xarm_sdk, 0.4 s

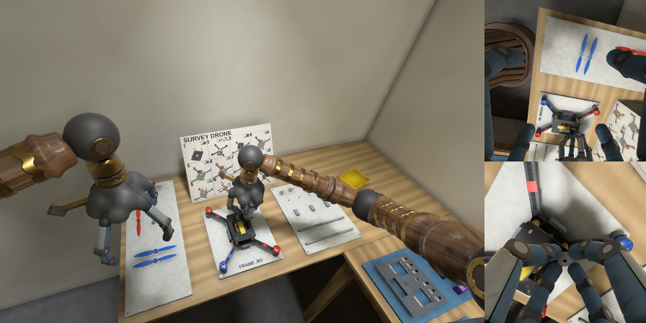R 614 -60 86, 0 0 -100, -7 -100 0, 20, tips 0 -21 178, 20 -1 178, 0 19 178, -19 0 178. L 495 293 320, 0 0 -100, 54 84 0, 150, tips 0 85 179, 85 0 179, 0 -85 179, -85 0 179. Base. Camera 116 170 852, 68 -28 -68, -33 -94 6
right.set_servo_cartesian([614.3, -60.4, 86.1, -180.0, -0.2, -3.8])
right.set_gripper_position(87)
right.move_thumb(0.0, -20.5, 178.2)
right.move_index(19.9, -0.5, 177.9)
right.move_middle(-0.2, 19.1, 177.9)
right.move_ring(-19.4, -0.2, 178.4)
left.set_servo_cartesian([494.7, 293.1, 320.1, 179.9, -0.2, 147.2])
left.set_gripper_position(651)
left.move_thumb(0.0, 84.5, 178.6)
left.move_index(84.7, 0.4, 178.9)
left.move_middle(0.0, -84.6, 178.8)
left.move_ring(-84.7, 0.0, 178.6)
base.move(0.0, 0.0, 0.0)

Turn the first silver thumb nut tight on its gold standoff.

right.set_servo_cartesian([614.3, -59.9, 87.2, -180.1, -0.1, 9.7])
right.set_gripper_position(123)
right.move_thumb(0.0, -24.0, 178.9)
right.move_index(23.0, -0.5, 177.9)
right.move_middle(-0.3, 23.8, 178.1)
right.move_ring(-24.2, -0.2, 178.5)
left.set_servo_cartesian([494.7, 293.2, 320.1, 179.9, -0.2, 147.2])
left.set_gripper_position(652)
left.move_thumb(0.0, 84.8, 178.6)
left.move_index(85.1, 0.4, 178.9)
left.move_middle(0.0, -85.0, 178.8)
left.move_ring(-85.0, 0.0, 178.5)
base.move(0.1, 0.2, 0.0)
